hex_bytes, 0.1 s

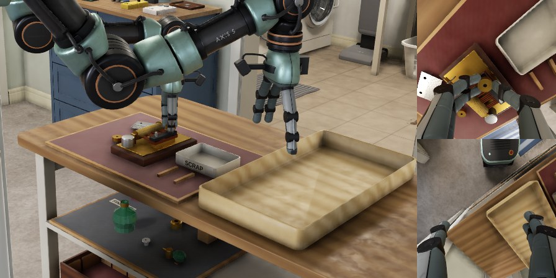R 138 436 1148, 0 100 0, -26 -1 96, 126, tips 0 -75 146, 12 74 147, -12 74 147. L -71 613 1619, 0 100 0, 12 0 -99, 17, tips 0 17 145, 12 -17 146, -12 -16 146. Base. Camera 693, 1 37 93, 100 -4 0

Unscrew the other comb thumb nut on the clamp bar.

8008008008008008000008008008008008008008008008008038057FF7F37FC55BFCE800800800800800800800800800800800800
